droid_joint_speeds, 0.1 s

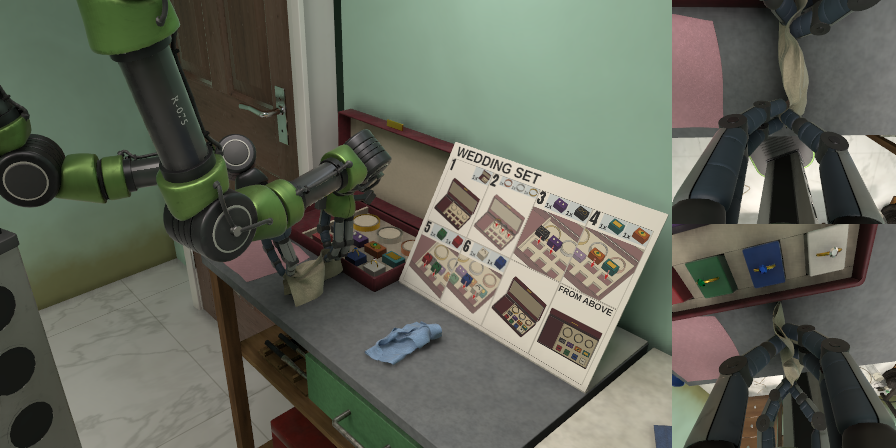R joints 11 5 88 41 -90 110, 491 -223 868, -14 7 -99, -44 -90 0, 0, tips 0 -5 147, 12 6 148, -12 6 147. L joints -46 9 84 36 -70 99, 401 -179 870, 20 -10 -97, -45 -89 0, 0, tips 0 5 147, 12 -6 148, -12 -7 148. Torso joints 734. Camera -424 -798 1514, 75 46 -47, 51 -86 -4

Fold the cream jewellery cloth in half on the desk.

[0.04, 0.03, 0.02, 0.02, -0.20, -0.14, 1.00, 0.000, 0.000, 0.000, 0.000, 0.000, 0.000, 0.000, 0.000, 0.000, -0.10, 0.01, 0.09, -0.10, 0.06, 0.26, 1.00, 0.000, 0.000, 0.000, 0.000, 0.000, 0.000, 0.000, 0.000, 0.000, 0.000]
